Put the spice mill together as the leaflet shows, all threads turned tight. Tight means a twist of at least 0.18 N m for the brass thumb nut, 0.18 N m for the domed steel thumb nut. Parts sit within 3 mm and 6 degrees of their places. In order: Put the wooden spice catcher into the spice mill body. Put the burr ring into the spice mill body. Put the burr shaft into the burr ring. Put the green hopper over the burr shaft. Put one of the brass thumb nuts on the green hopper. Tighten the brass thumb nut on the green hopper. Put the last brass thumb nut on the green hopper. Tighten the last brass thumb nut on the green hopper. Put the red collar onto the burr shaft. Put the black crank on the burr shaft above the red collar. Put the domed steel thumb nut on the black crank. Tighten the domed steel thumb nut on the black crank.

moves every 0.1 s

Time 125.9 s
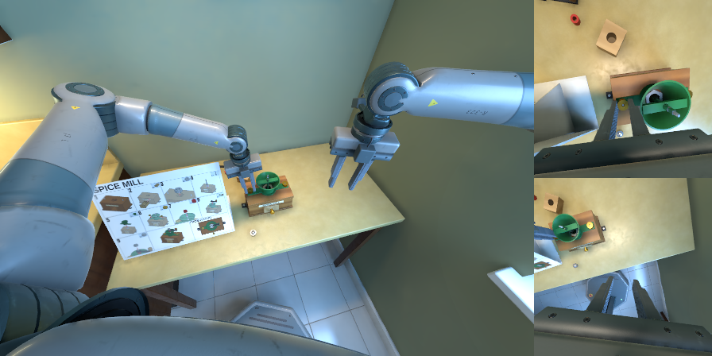C549 R553601330500600500598500483044e633533300 L483651365509600502598490515023e401550343

L500499498507572502500e505495502
L500499498507572502500
L500499498507572502500
L500499499507572502500
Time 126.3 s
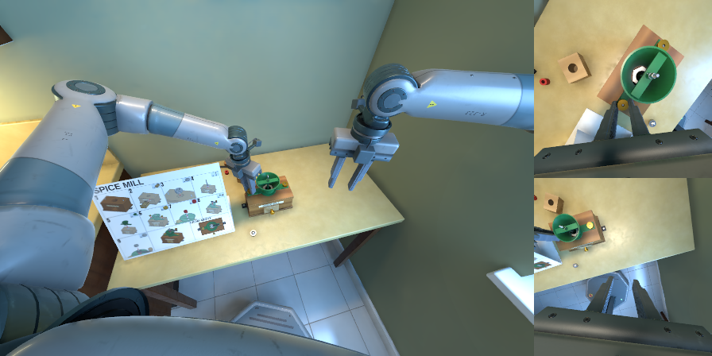C549 R553601330500600500598500483044e633533300 L483652365509600502577494436023e401549343

L500499499506559501500
L500499499504537501500e503497501
hold
hold
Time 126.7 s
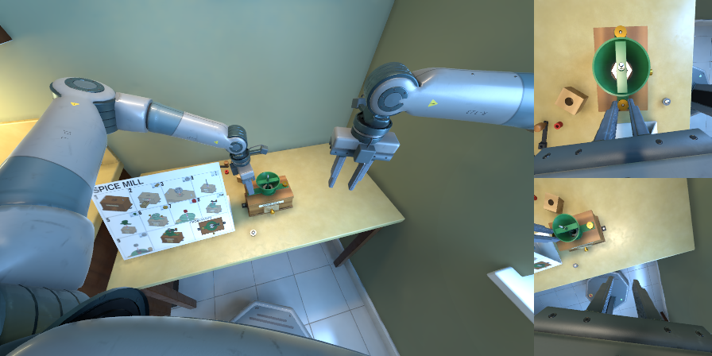C549 R553600330500600501598500483044e633533300 L483651365510599502534499406023e402547343

hold
hold
L500498499498476500510
L500498499496453499508
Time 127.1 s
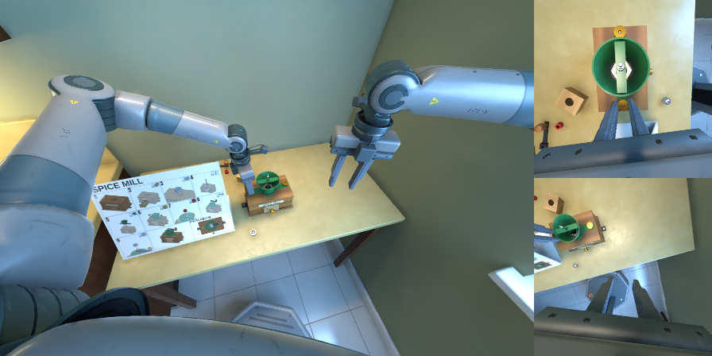C549 R553600330500600501598500483044e633532300 L483651365509600502538499407031e402547343

L500499499494435499500e499505500
L500499499493430498500
L500499499493429498500
L500499499493428498500e499504500
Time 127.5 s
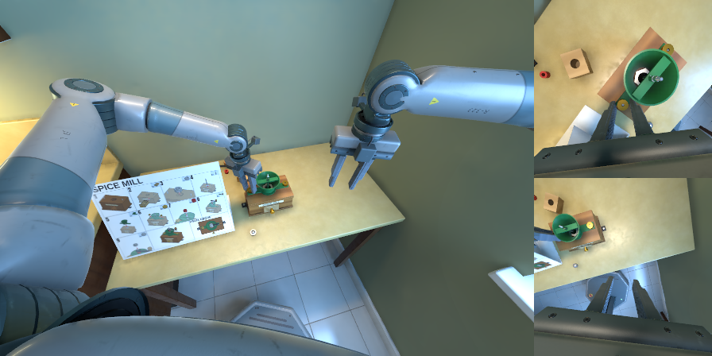C549 R553600330500600500598500483044e633532300 L483651365509600502592492462031e401549343

L500499499494428499500
L500500498493428499500
L500500498493428498500e499507500
L500499499494428498500
